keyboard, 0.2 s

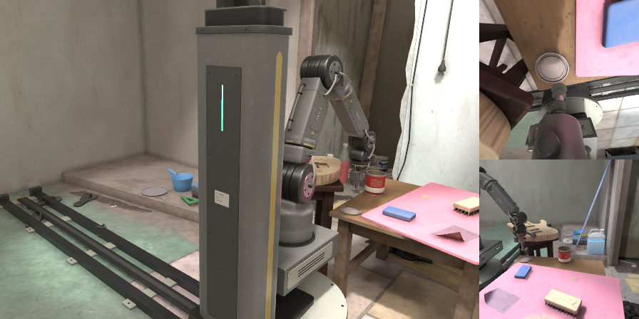R 438 497 1332, 0 100 0, 75 -1 -66, 40. Base. Camera 962, 1 27 96, 100 -2 0

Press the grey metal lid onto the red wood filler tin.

> a5 w2
